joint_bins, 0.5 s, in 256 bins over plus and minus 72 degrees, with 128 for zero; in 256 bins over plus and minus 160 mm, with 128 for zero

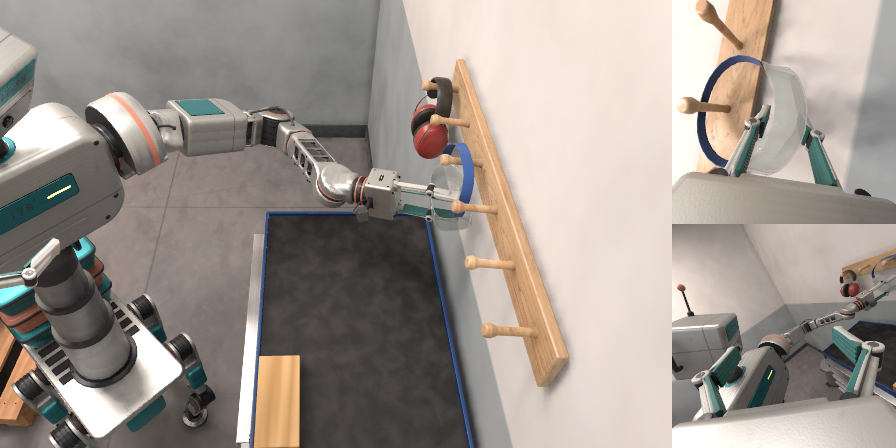R joints 78 20 -17 96 -80 98 -30, 389 -66 562, -38 92 -8, 89 34 -30, 144. L joints 40 69 -31 103 1 -53 0, 718 616 324, 91 38 14, 11 11 -99, 47. Torso joints 359. Camera 1057 -144 1133, -44 51 -74, 73 68 4

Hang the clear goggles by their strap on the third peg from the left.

128 128 128 128 128 128 128 255 128 128 128 128 128 128 128 142 128
